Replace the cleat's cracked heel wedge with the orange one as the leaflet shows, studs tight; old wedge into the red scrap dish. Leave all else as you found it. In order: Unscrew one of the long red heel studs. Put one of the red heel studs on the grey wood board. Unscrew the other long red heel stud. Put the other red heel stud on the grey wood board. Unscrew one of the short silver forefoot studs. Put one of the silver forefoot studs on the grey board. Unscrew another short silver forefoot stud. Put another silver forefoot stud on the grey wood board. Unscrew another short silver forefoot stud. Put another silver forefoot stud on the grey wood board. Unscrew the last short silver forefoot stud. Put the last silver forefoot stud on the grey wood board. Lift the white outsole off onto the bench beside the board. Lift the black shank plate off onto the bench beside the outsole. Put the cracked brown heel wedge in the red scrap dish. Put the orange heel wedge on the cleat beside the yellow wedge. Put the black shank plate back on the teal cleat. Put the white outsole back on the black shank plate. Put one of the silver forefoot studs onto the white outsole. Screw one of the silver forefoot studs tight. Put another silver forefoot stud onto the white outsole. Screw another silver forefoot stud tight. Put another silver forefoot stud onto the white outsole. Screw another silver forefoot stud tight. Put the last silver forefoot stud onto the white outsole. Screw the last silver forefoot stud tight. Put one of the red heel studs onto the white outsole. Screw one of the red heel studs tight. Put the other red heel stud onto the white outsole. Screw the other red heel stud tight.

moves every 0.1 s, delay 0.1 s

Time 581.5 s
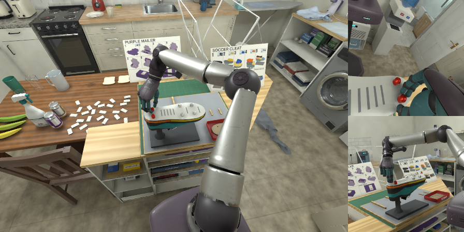C549 R479633383499600501453501412022t516528625i524564626m507565626r490540566l479539560e555573347

R500500498499464498500
R501500498499483498500
hold
hold
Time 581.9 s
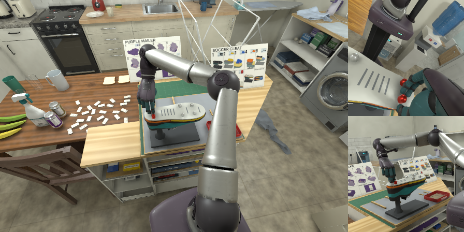C549 R479633383499600500493500400022t516528625i524564626m507565626r490540566l479539560e543577352

hold
R500500499t499506500i500494500m500494500
R500500499
Rt500506500i500494500m500494500
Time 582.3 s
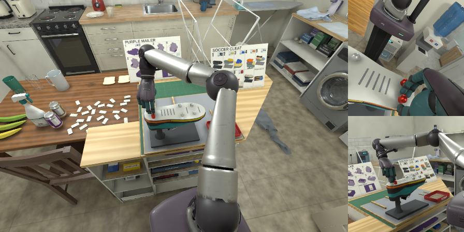C549 R479633383500600500493500400017t515531625i524562626m507562626r490540566l479539560e542577353

Rt500506500i500499500m500494500
R501500499500501500500t500504499i500496499m500498499
R501500499500502500500t501508497i499494498m499496498r500500498l500501498
R501500499500507500500t501511496i499493498m499496497r500500497l501500497e506503501
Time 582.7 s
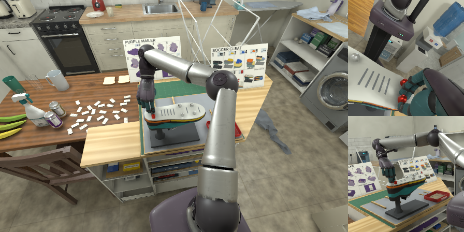C549 R479633383500600500493500400012t515533625i524560626m507559626r490540566l479539559e542578353

R501500499500514500500t501509497i499494498l501500497
R501500499500532500500m500497498r500500497l501500497
R501500499501549500500r500500497
R501499499501562500500t502509497l500500498
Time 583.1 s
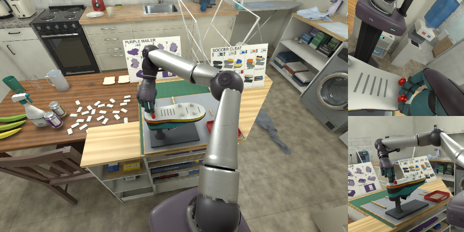C549 R479634383501600500472500404010t514534624i525559626m506558625r490540562l479539556e546577352

R501499500500568501500t502510497i498494498m500497499r500500497l500500498
R501499500500570501500t503511497i498493498m500496499l500500498
R501499499500571501500r500501497l500501498
R501499499501571501500l500501498e521450443
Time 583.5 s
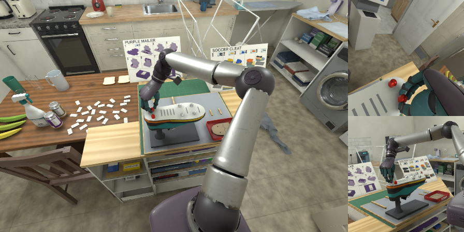C549 R479634383502600500410501457010t514534624i524559626m506558625r490540559l479539553e563564338

R501499499501571501500t502512496
R500499499501571501500r499501499l500501499
R500500499501569501500
R500500499501561501500
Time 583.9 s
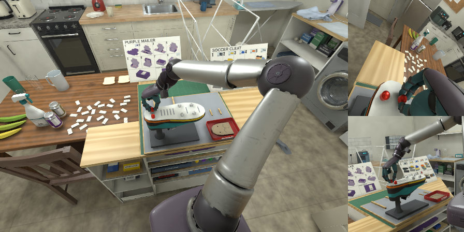C549 R479634383502600499403502525010t514533624i524559626m506557625r490541557l479541552e563550323

R500500499502551501500t504512497m500498499r500501499l500501499
R501499499502544500500
R501499499501540500500
R500499499501537500500
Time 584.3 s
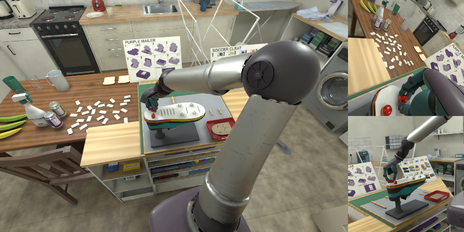C549 R479634383501600499434501575010t514533624i524558626m506557625r490542556l478542551e545535306

R500499499501535500500
R500499499501534500500
R500499499501535500500
R500499499501538499500
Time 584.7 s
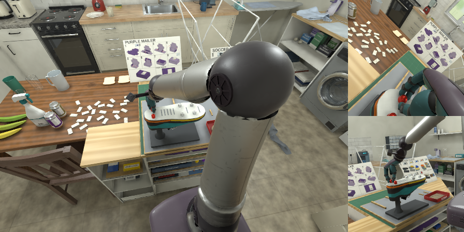C549 R479634383500600499468501595010t514533624i524559626m506558625r490542556l478542551e529531297

R500499500501542499500e473502498
R500499500501547499500
R500499501501556498500
R500499501501563498500
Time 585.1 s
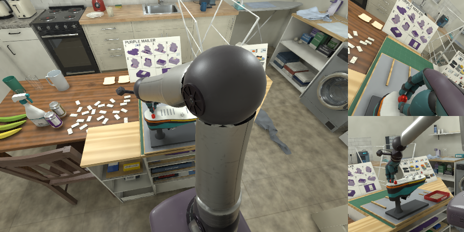C549 R479634383499600499515501599010t514534624i524559626m506558625r490542556l478542551e520531295

R499499501501568498500
R500499500501570498500
R500499500500570498500
R500499500500571498500
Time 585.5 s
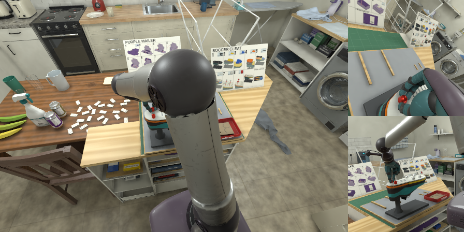C549 R479634383499600500579501562010t514533625i524558626m506558625r490542556l478542551e508536302

R500499500499571499500e465534541
R500499499499571499500t505513496r500501499
R500499499499570499500
R500499499499563499500
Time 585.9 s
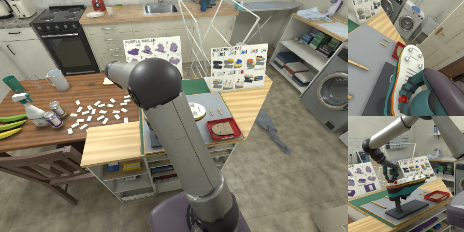C549 R479634383499600501599501487010t514534625i524558626m506559625r490543556l478542551e497546314

R500499499499544499500
hold
R501499499
Ri498493497m500495498
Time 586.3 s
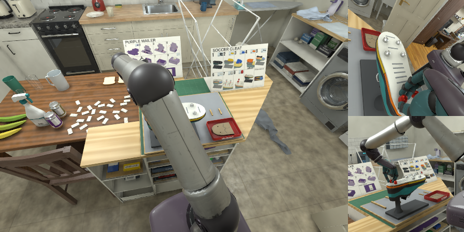C549 R479634383501600501582500443010t515534624i524559626m506559625r490543555l478542550e493553322

hold
Rt502510497m500496498
Rt501505499i499497499m500498499
R502498500t500499500i500500501m500501500
R502498500500496500500t500497500i500503500m500503500
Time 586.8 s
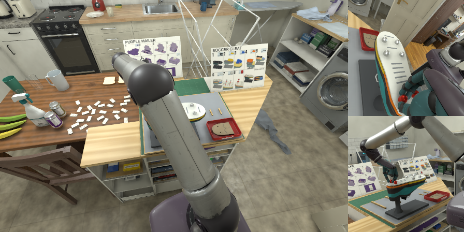C549 R479634383501600500582500442011t515534625i524559626m506559625r490543555l478542550e493554323

R502498500500490500500t500496500i500504500m500505500
R501499499500474501500t500495500i500506499m500505500r500499502l500499501
R501499499500456501500t500497500i500504500r500498506l501498505e508480478
R501499499500441500500m500501500r500499504l500498504
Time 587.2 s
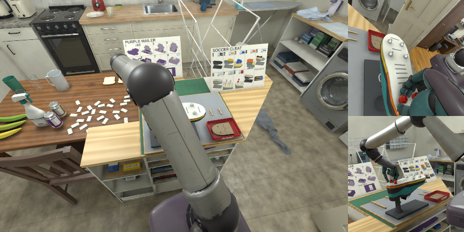C549 R479634383500600500590500457021t515529625i524564626m506565625r490542556l478541551e493552321

R501499499500433500500r500500505l501499506
R501499499500430499500i500499500r500499505
R501499499500429499500l501500504
R501499498500429499500r500499503l500500502
